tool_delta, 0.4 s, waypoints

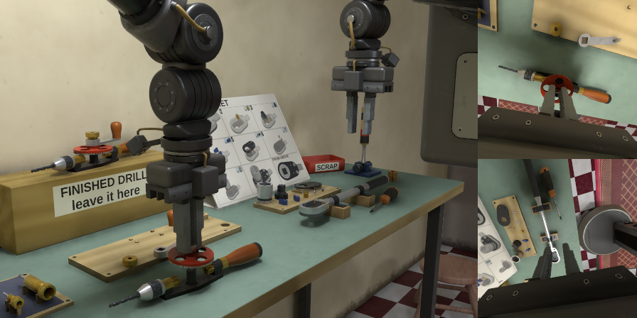R 241 144 999, 0 100 1, 75 1 -66, 22. L -70 260 675, 0 100 1, 65 -1 76, 11. Camera 1033, 0 20 98, 100 0 0

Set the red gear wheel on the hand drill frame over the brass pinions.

R500500500 L499500504500500500489
